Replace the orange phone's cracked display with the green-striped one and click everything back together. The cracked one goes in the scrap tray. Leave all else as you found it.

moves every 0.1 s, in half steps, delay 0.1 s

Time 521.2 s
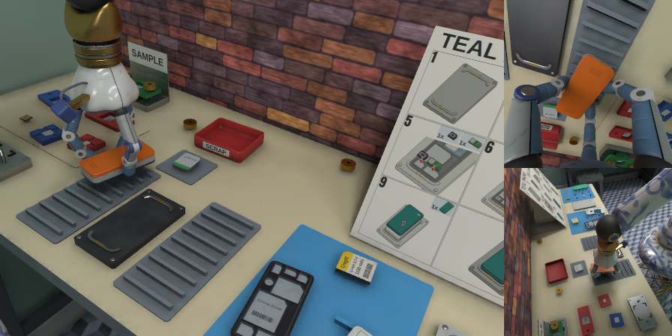C535 R453592387501600498430502571050t500461647i524518645m476518645e414488330

R493520517
R499524506
R502516501502500501500
hold
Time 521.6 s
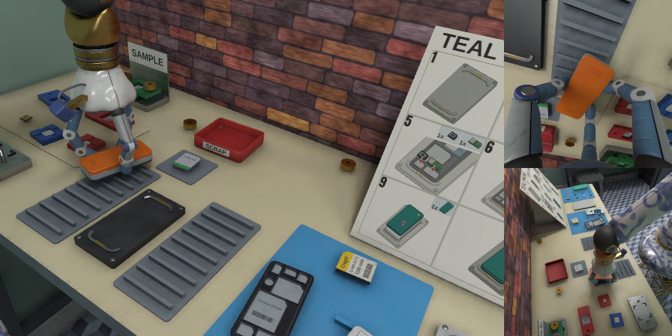C535 R451596392502600498433503574050t500461647i524518645m476519645e413491335

hold
R500500500
R500498500
R501484498
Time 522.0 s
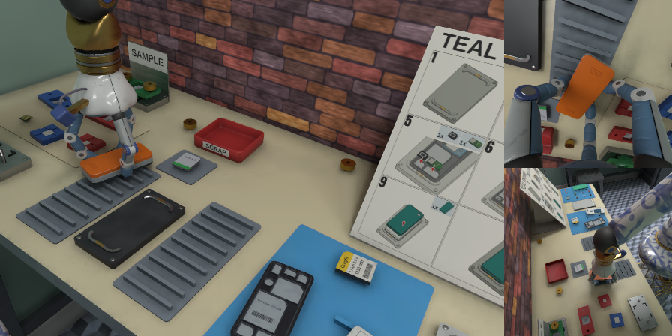C535 R451597392502600499433502574050t500461647i524518645m476519645e414491335

R501472494500498500500
R505476482500496500500
R512486470500494500500
R520492452498490499500
